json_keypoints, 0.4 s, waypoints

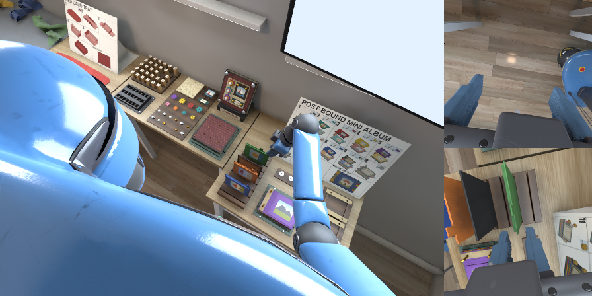R 518 78 191, -1 27 -96, 100 1 -1, 23. L 258 698 200, 0 0 -100, 0 -100 0, 94. Base. Camera 85 35 938, 40 25 -88, 54 -84 0
{"right": {"points": [519.7, 46.4, 306.3, 497.0, 78.2, 190.8, 539.8, 78.7, 190.5]}, "left": {"points": [258.2, 697.9, 320.0, 258.1, 640.9, 200.0, 258.1, 754.9, 200.0]}, "base": [0.0, 0.0, 0.000]}

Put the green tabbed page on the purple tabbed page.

{"right": {"points": [517.6, 58.9, 258.7, 496.2, 91.3, 143.2, 539.0, 91.6, 143.3]}, "left": {"points": [257.9, 697.9, 320.1, 257.9, 640.9, 200.1, 257.8, 754.9, 200.1]}, "base": [0.1, 0.0, 0.000]}
